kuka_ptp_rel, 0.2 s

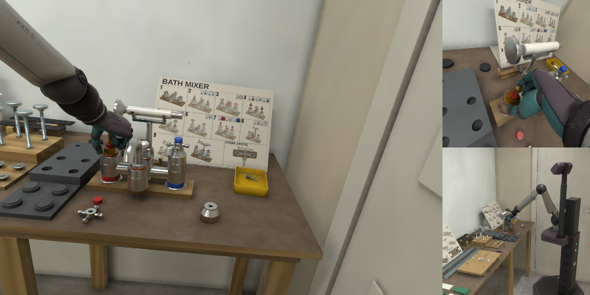R joints -50 29 -37 108 -10 9 69, 586 158 114, 20 30 -93, 87 -50 2, 25, tips 16 19 124, 15 74 125, 7 43 74, -10 39 65, -21 39 59. Torso joints 604. Base. Camera 35 -284 407, 90 23 -36, 29 -95 12

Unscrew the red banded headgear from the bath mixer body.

PTP_REL {A1 -7.57, A2 5.66, A3 -7.13, A4 -3.50, A5 -0.75, A6 9.68, A7 15.10}
